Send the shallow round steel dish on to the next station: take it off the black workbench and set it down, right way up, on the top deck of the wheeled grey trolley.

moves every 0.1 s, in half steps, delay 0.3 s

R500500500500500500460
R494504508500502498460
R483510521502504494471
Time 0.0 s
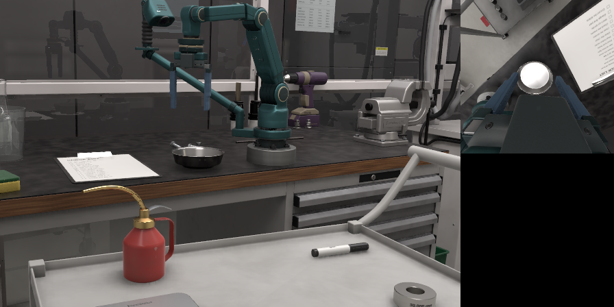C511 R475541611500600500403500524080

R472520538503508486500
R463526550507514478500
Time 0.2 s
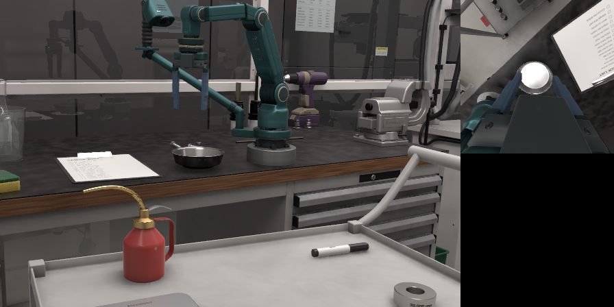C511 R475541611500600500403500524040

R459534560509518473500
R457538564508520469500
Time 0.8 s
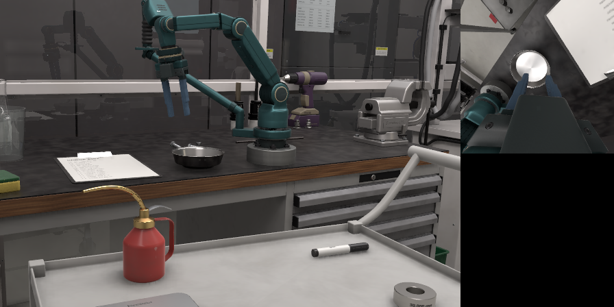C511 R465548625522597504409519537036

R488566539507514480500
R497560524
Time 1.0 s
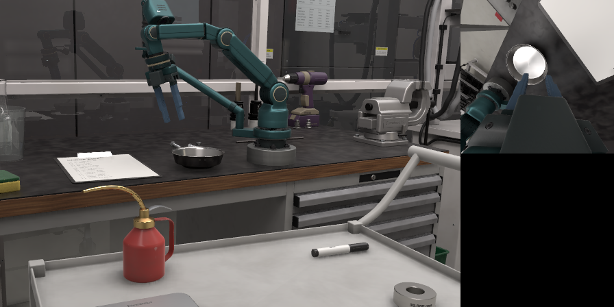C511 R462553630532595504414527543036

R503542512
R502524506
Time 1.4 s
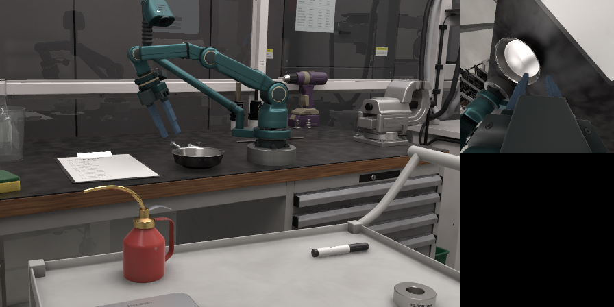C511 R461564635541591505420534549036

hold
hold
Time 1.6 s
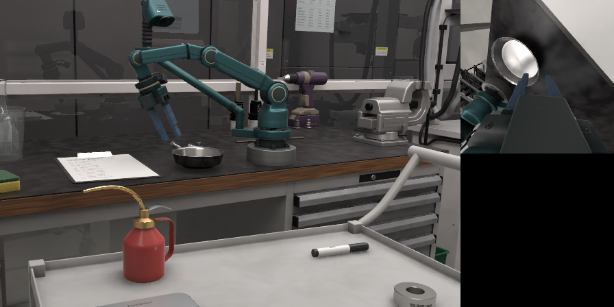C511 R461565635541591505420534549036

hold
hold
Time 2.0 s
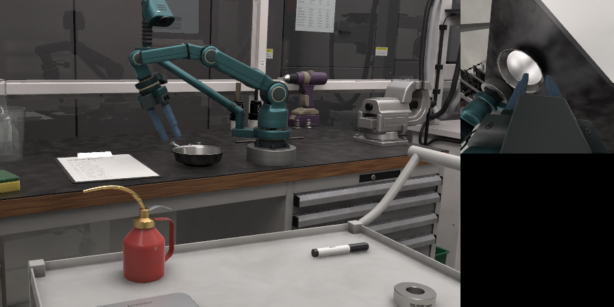C511 R461565635541591505420533549036

R495500524500486500500
R494508536500476500500
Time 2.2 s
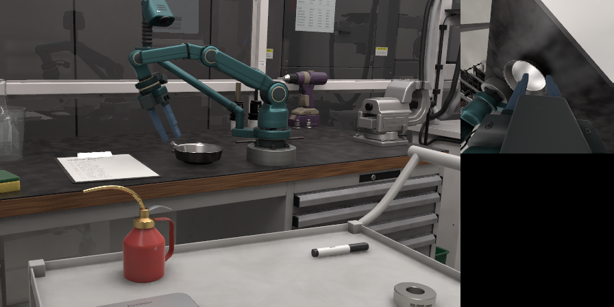C511 R461565635541591505419533549036

R498518540500470500500
R508536536502472500500
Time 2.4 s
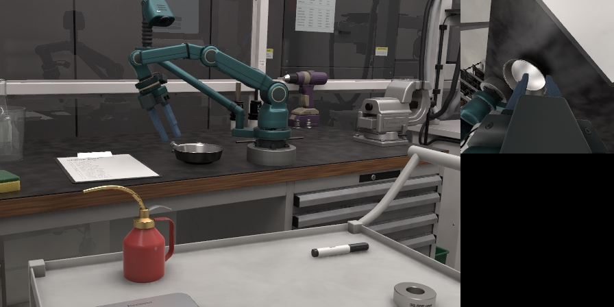C511 R461565636540591506419533548036

R519552525502480500500
R523554515
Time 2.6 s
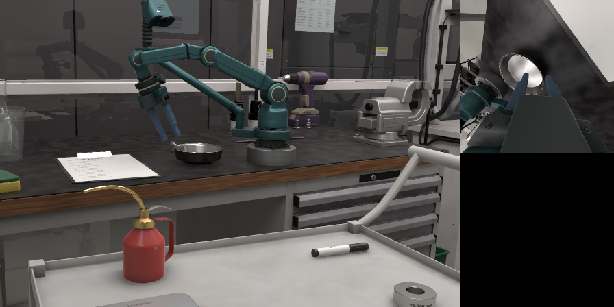C511 R460566641540591510414533539036

R521546509500496500500
R512528503
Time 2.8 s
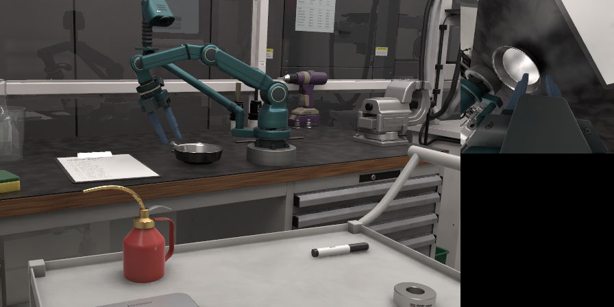C511 R461569643539591512412533534036

R506514502
hold
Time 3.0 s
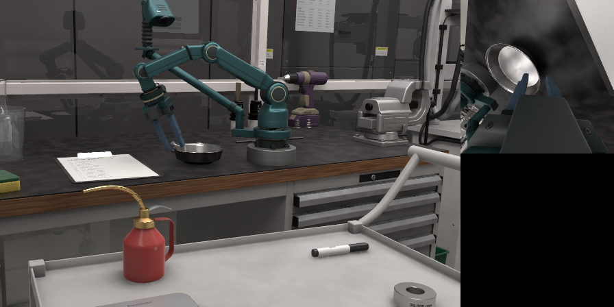C511 R463574644539591514411533532036

hold
hold
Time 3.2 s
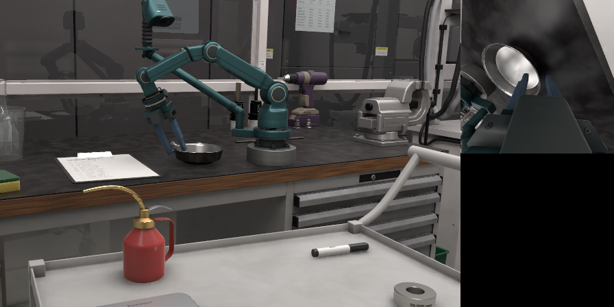C511 R464577644539591514411533531036

R498500506500488500500
R497500510500478500500
R497500510500480500500
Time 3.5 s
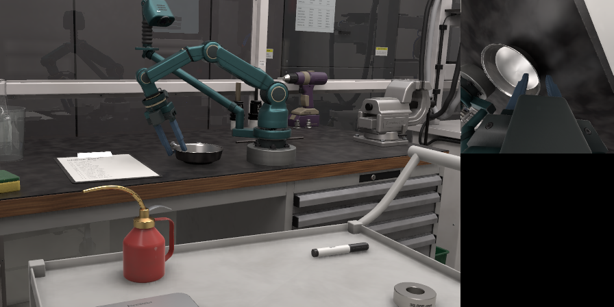C511 R464577644539591514411533532036

hold
hold
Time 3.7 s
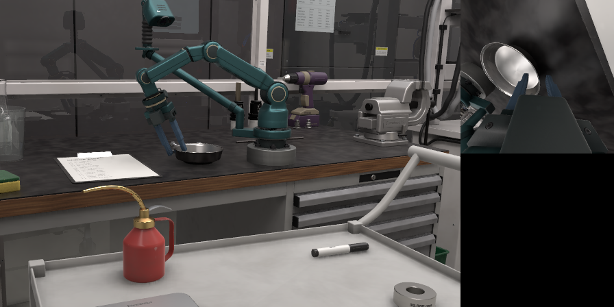C511 R464577645538591516409533526036

hold
R500500500500500500464
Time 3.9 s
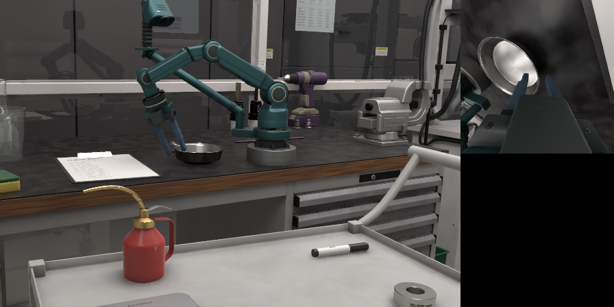C511 R464577646537591518408533523036

hold
hold
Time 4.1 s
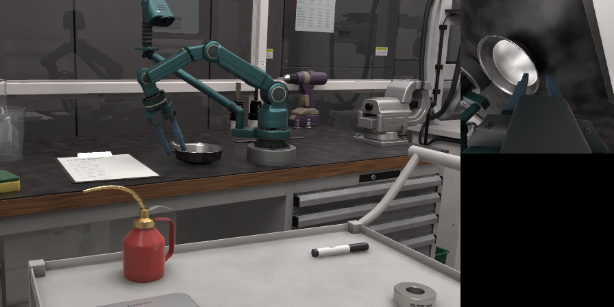C511 R464577646537591518408533522036

hold
R500498500
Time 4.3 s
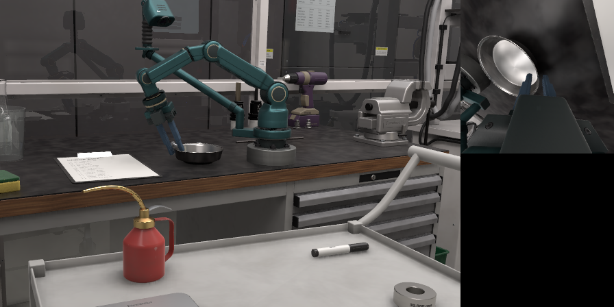C511 R464577646537591518408533522004

R500478500
R500456500
R500434500
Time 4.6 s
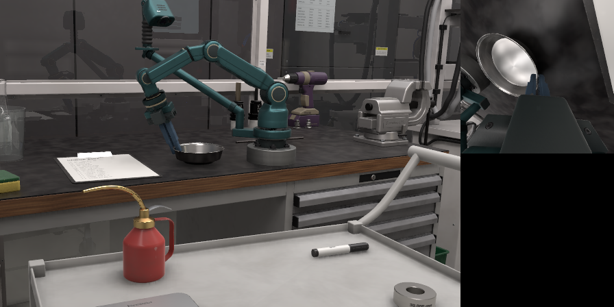C511 R464577646537591518408533522004

R500428500
R500448500
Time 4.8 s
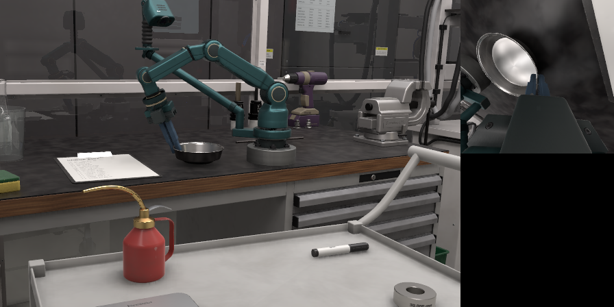C511 R464574646537591518408532522004

R502474500
hold
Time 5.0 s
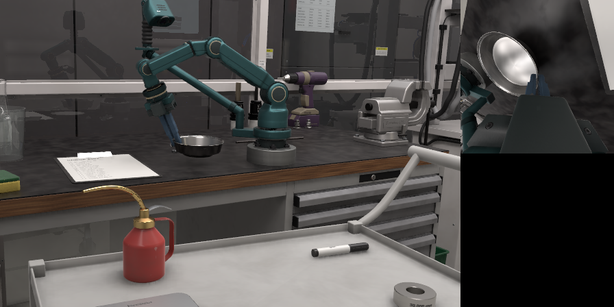C511 R464568646537591518408532522004

hold
hold
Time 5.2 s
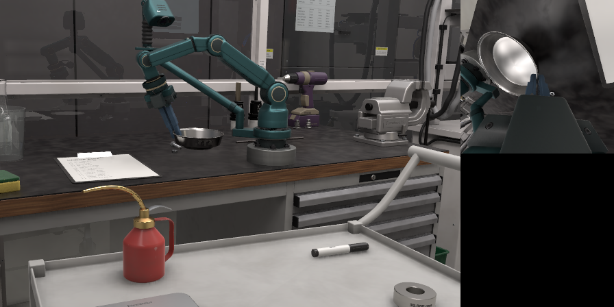C511 R464564646537591518408533522004

R509500477500502498500
R519500451500504498500
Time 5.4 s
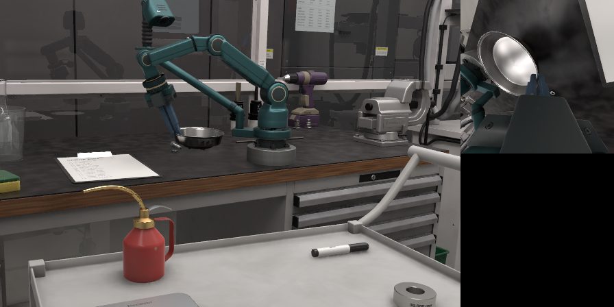C511 R464564646537591518408533522004

R534500420498514498500
R545500401498526498500
R552500395498538498500
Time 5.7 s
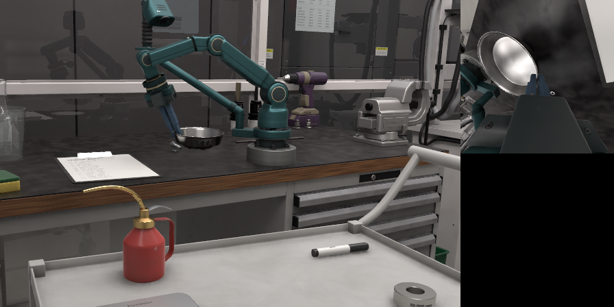C511 R464565644537591518408533523004

R556500397498544498500
R559500399498546498500
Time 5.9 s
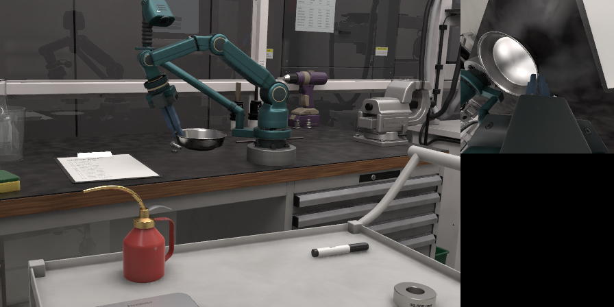C511 R467565637538591516409533527004

R559502399498548498500
R561502399498548498500
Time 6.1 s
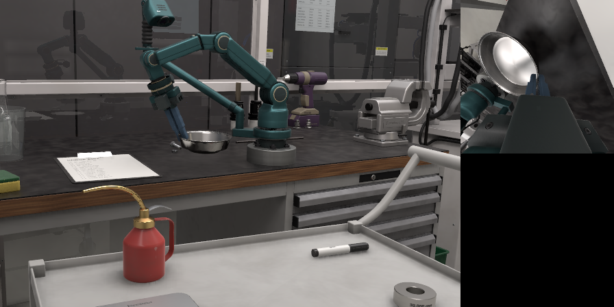C511 R472565627539591511413532537004

R561502399498548498500
R562500396496548498500
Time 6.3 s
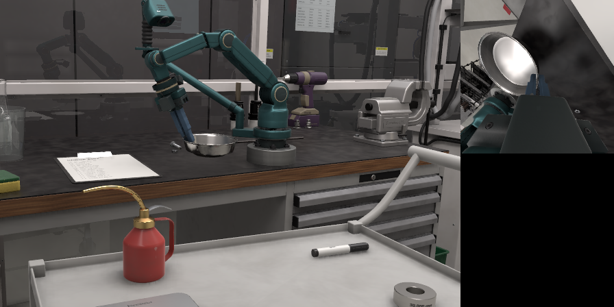C511 R477565618540591505419533549004

R562500394496546498500
R564500392496546500500
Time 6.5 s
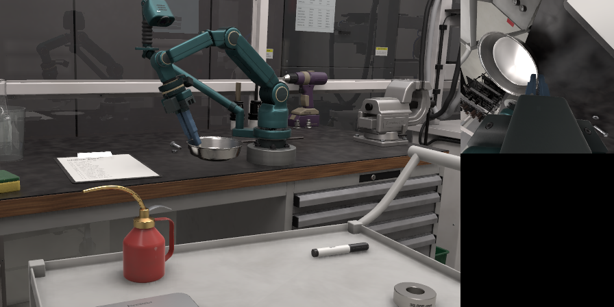C511 R482565610540592499427533560004

R564500390498548498500
R566500388498548498500
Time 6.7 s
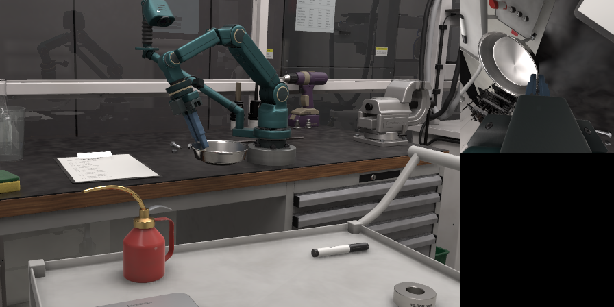C511 R486566603540592495434533568004

R566500386496548498500
R566500384496548500500
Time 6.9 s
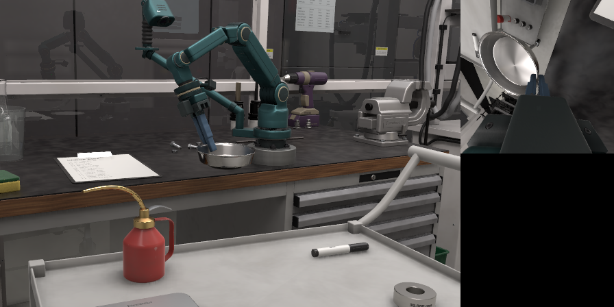C511 R494566591538592487446533578004

R566500382496548500500
R566502380496546500500
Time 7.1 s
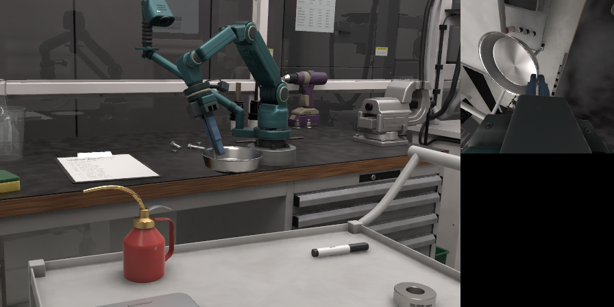C511 R498566584536592483456533583004

R565502378496546500500
R565506378494546500500
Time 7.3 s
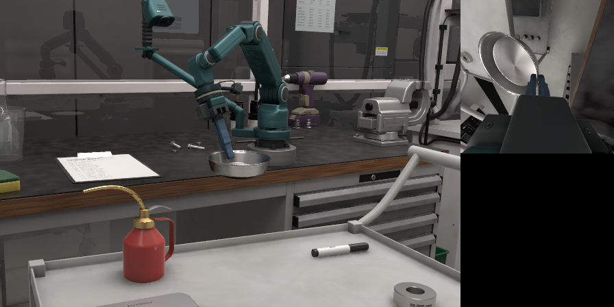C511 R504566574533592478468533589004

R563512378494546500500
R562528382494546500500
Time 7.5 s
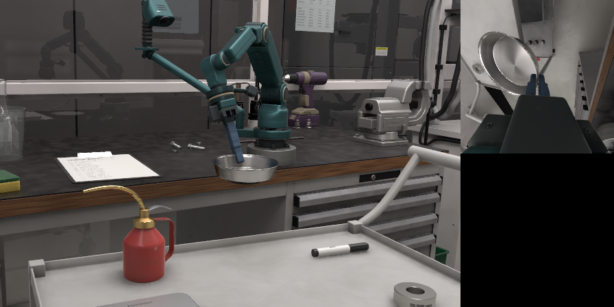C511 R510567564529592473481533592004

R558544387494544500500
R553566401494544500500
